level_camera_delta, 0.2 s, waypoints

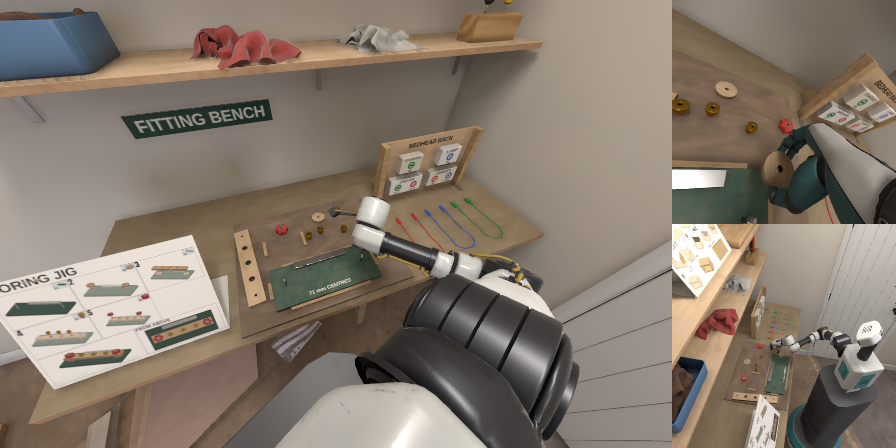R 91 585 518, 0 100 1, 12 -1 99, 46, tips 15 15 124, 24 76 125, 6 75 125, -10 42 56, -22 41 51. Base. Head -42 46. Camera 699, 0 72 69, 100 0 0

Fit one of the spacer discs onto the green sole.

R499504458499519500486t504537489i498480495m500482494r500500500l500500500 B500500500
